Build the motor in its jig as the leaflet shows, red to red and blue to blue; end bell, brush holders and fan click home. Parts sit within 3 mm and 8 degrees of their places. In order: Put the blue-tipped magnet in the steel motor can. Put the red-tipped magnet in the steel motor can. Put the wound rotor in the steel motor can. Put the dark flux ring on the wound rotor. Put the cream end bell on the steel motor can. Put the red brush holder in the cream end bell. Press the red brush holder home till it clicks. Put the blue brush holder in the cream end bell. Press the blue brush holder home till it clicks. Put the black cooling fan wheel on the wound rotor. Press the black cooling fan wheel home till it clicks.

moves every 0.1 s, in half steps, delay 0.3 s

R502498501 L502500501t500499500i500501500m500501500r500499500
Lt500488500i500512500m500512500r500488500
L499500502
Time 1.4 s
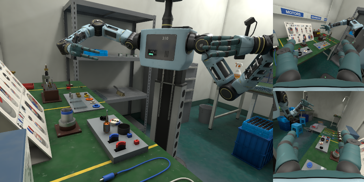C516 R434514455579507439441480422112t519434631i519566631m481566631r481434631e426473546 L566498401403507521519479596112t519566631i519434631m481434631r481566631e623548443

L499500502t500489500i500511500m500511500r500489500
R501500503 L499500502t500489500i500511500m500511500r500489500
Lt500489500i500511500m500511500r500489500
Lt500489500i500511500m500511500r500489500
Lt500489500i500511500m500511500r500489500
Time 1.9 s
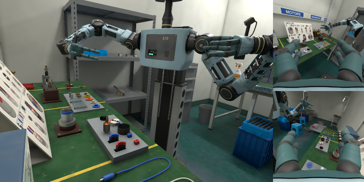C516 R434514455579507439441480422112t519434631i519566631m481566631r481434631e426473546 L566498401403507521519479596091t519553631i519446631m481446631r481554631e623548443

Lt500489500i500511500m500511500r500489500
Lt500489500i500511500m500511500r500489500
Lt500488500i500511500m500511500r500489500
Lt500488500i500512500m500512500r500488500
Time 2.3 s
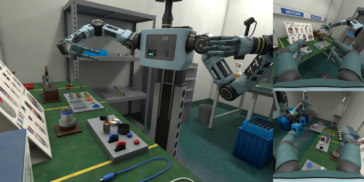C516 R434514455579507439441480422112t519434631i519566631m481566631r481434631e426473546 L565498401403507521519479596065t519539631i519459631m481459631r481541631e623548443

L503500504t500487500i500512500m500512500r500488500
Lt500494499i500513499m500513499r500487499
Lt500494499i500506499m500506499r500494499
Lt500496500i500506500m500506500r500494500
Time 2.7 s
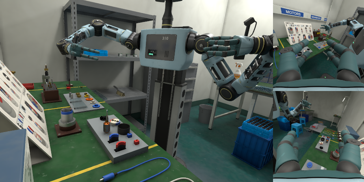C516 R434514455579507439441480422112t519434631i519566631m481566631r481434631e426473546 L565498401403507521519479596038t519525632i519471632m481471632r481529632e623548443

Lt500496499i500507498m500507498r500493498
Lt500483493i500527488m500527488r500473488
Lt500493498i500511497m500511497r500489497 B501501498
Lt500484493i500522489m500522489r500478489 B504504489
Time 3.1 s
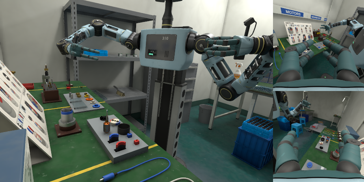C516 R434514455579507439441480422112t519434631i519566631m481566631r481434631e426473546 L566498401403507521519479596019t519517631i519482631m481482631r481518631e623548444

Lt500508504i500489505m500490505r500510505 B511510474
Lm500490504r500510504 B518516457
Lt500509503m500490504r500510504 B523520444
Lt500504501 B526522437
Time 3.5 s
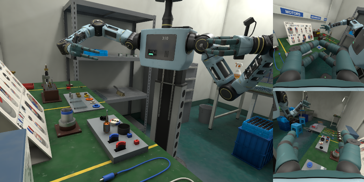C516 R432514457576507436438480424112t519434631i519566631m481566631r481434631e428473547 L562498399403507525523479595000t519508628i519495627m481494627r481506627e621548438

B528523435
B526522438
B522519447
B516514461
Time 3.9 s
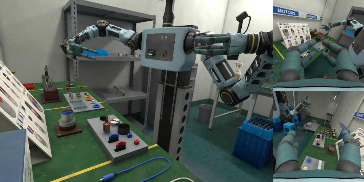C516 R425514464563507423425480437112t519434631i519566631m481566631r481434631e437473554 L542498382410507542540479589015t519516631i519485631m481484631r481516631e607548412

B509508478
L503496506
hold
hold
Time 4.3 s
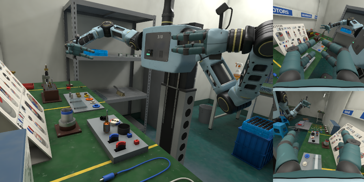C516 R421514469553507416418480446112t519434631i519566631m481566631r481434631e445473558 L526499374416507553551479583016t519516631i519484631m481484631r481516631e595548395

hold
hold
hold
hold
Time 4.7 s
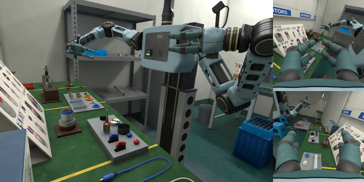C516 R421514471554507416418480446112t519434631i519566631m481566631r481434631e444473558 L527498375415507553551479584016t519516631i519484631m481484631r481516631e595548395

hold
hold
hold
hold
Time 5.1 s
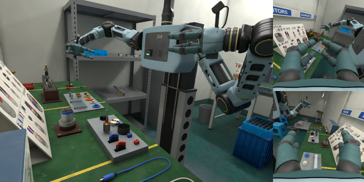C516 R421514470554507416418480446112t519434631i519566631m481566631r481434631e444473558 L527498375415507553551479584016t519516631i519484631m481484631r481516631e595548395

L500500500503500499500
L496500503506502497500e494500494
L487502502516506491500e487502491
L478504504525508484500e479502484
L467506507536512476500e470502479
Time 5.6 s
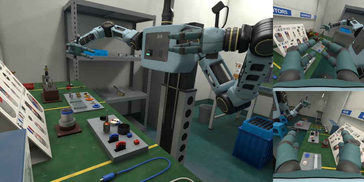C516 R421514470554507416418480446112t519434631i519566631m481566631r481434631e444473558 L526498375416507553551477583016t519516631i519484631m481484631r481516631e595548395

L456508510545516467500e461502475
L447508515554518459500e453502468
L438510519560520448500e446500464
L429510526562524436500e439496461
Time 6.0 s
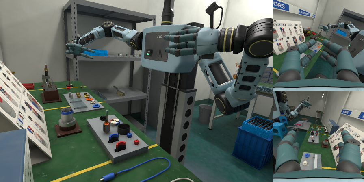C516 R421514470554507416418480446112t519434631i519566631m481566631r481434631e444473558 L521499376420506560552457574016t519516631i519484631m481484631r481516631e591548392

L420512534564524423500e432490457
L414514542562524411500e429484455
L410518549559522398500e425478453
L411522556553520383500e424470452
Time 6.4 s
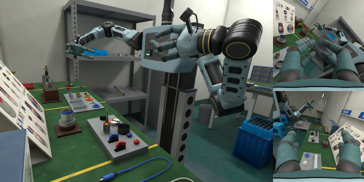C516 R421514470553507416418480446112t519434631i519566631m481566631r481434631e444473558 L512501379430507571542424549016t519516631i519484631m481484631r481516631e581547385

L412528562547514371500e422462451
L415534566536506361500e424456452
L422542565525496352500e425448453
L430550562512486347500e428442457
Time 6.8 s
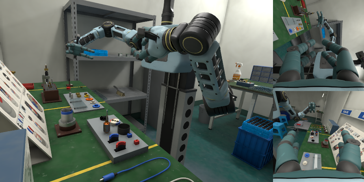C516 R421514470553507416418480446112t519434631i519566631m481566631r481434631e444473558 L495505388451519585482402512016t519516631i519484631m481484631r481516631e568543377

L440558552500472343500
L449566541487458343500
L460570524476446346500e444426465
L469574506466434352500e452422467
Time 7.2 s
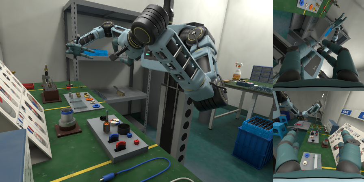C516 R421514470554507416418480446112t519434631i519566631m481566631r481434631e445473558 L484512398473539588420440502016t519516631i519484631m481484631r481516631e556534370

L480574487457422361500e460418469
L489572469448414372500e466422475
L499566452442408385500e470424479
L506558438438404396500e477428483
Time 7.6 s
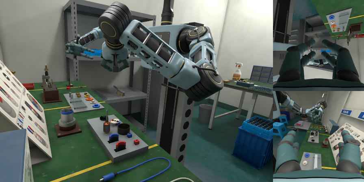C516 R421514470554507416418480446112t519434631i519566631m481566631r481434631e445473558 L477525401495565576406522475016t519516631i519484631m481484631r481516631e547522364

L513548430437404410500e483432486
L518540424437406423500e488438489
L520530420439410436500e489442492
L522522421442418446500e497448494
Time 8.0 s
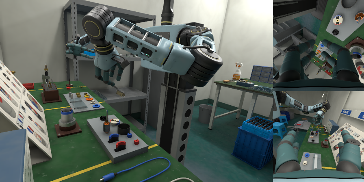C516 R421514470554507416418480446112t519434631i519566631m481566631r481434631e445473558 L477536393513584553461553425016t519516631i519484631m481484631r481516631e543510361

L523514428448426456500e496456495
L522508437455438465500e499464497
L518504449464448474500e501472498
L516502461473462483500e501478498
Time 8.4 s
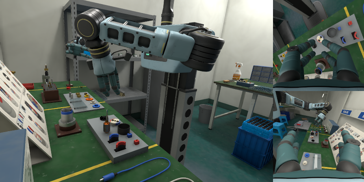C516 R421514470554507416418480446112t519434631i519566631m481566631r481434631e445473558 L480542378526592530528523407016t519516631i519484631m481484631r481516631e542501360

L511500474482476491500
L508500486489488494500
hold
hold
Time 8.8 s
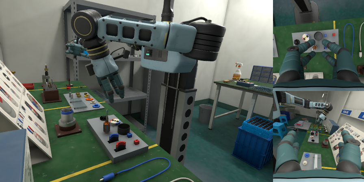C516 R421514470554507416418480446112t519434631i519566631m481566631r481434631e445473558 L483543370531593521552502415016t519516631i519484631m481484631r481516631e543497359

hold
L509506496
L516516491500498500500e509496496
L521532486500496500500e514496494
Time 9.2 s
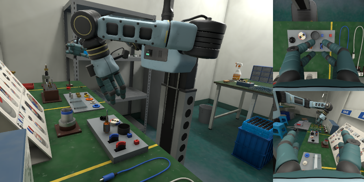C516 R421514470554507416418480446112t519434631i519566631m481566631r481434631e445473558 L483543370532593520554500416016t519516631i519484631m481484631r481516631e543496359

L519546485e516502495
L515560490
L507570495
L504576497
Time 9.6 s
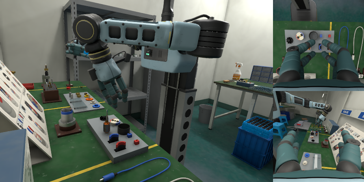C516 R421514470554507416418480446112t519434631i519566631m481566631r481434631e445473558 L486547368532593521555500417016t519516631i519484631m481484631r481516631e545496359

L503576499
L504572502
L504564502
L502554501
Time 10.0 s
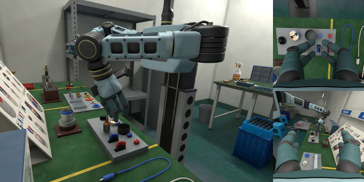C516 R421514470554507416418480446112t519434631i519566631m481566631r481434631e445473558 L486561367532592521555500417016t519516631i519484631m481484631r481516631e545500359

L503544499
L503532499
L502524501
L502514501
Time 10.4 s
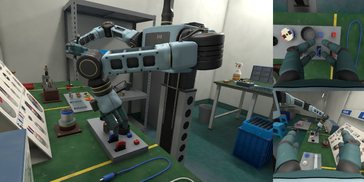C516 R421514470554507416418480446112t519434631i519566631m481566631r481434631e445473558 L486569367532592521556500417016t519516631i519484631m481484631r481516631e544504360

hold
hold
hold
L501500503t500495500i500505500m500505500r500495500
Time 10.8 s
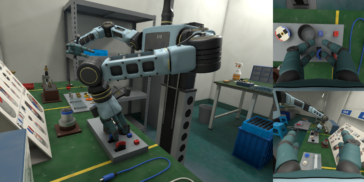C516 R421514470554507416418480446112t519434631i519566631m481566631r481434631e445473558 L486573367532593521555500417016t519516631i519484631m481484631r481516631e544505360

hold
Lt500495500m500505500r500495500
L501498503t500495500i500505500m500505500r500495500
Lt500495500i500505500m500505500r500495500
L502498501t500495500m500505500r500495500
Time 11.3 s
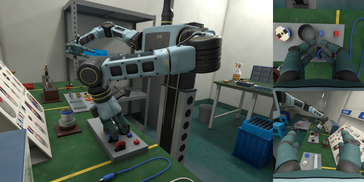C516 R421514470554507416418480446112t519434631i519566631m481566631r481434631e445473558 L486573367532593521555500417007t519511631i519488631m481488631r481512631e544505360

Lt500496500i500505500m500501500r500499500
Lt500498499i500503499m500505498r500495498
Lt500496497i500508496m500509495r500490495
Lt500498498i500504497m500506497r500494497
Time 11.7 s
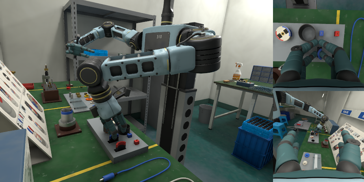C516 R421514470554507416418480446112t519434631i519566631m481566631r481434631e445473558 L486573367532593521555500417000t519506631i519492631m481491632r481509632e544505360

Li500503498
Lm500505498
L502494501
L502486501
L502472501
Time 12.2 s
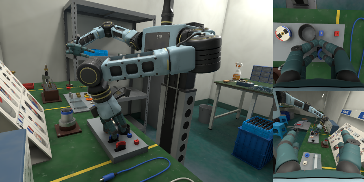C516 R421514470554507416418480446112t519434631i519566631m481566631r481434631e445473558 L486573367532593521555500417000t519506630i519493630m481492631r481508631e544505360

L503452499
L502432501500502500500
L496414503500510500500
L487410507500526500500
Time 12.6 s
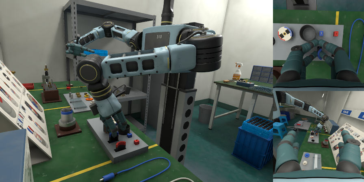C516 R421514470554507416418480446112t519434631i519566631m481566631r481434631e445473558 L486569367531593521556500417000t519506630i519493630m481492631r481508631e544504360

L474418511500548500500e455456512
L461438518500570500500e439450521
Re497496494 L449458518500588500500e427446531
L444476520498600499500e423458538
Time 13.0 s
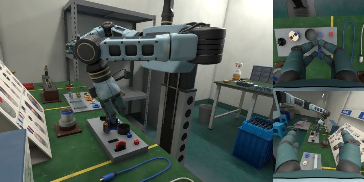C516 R421514470554507416418480446112t519434631i519566631m481566631r481434631e445473558 L484555368533593516545500410000t519506630i519493630m481492631r481508631e542498360

L441488521498608499500
L440494522499610502500
L442498523499610502500
L442498523499610502500
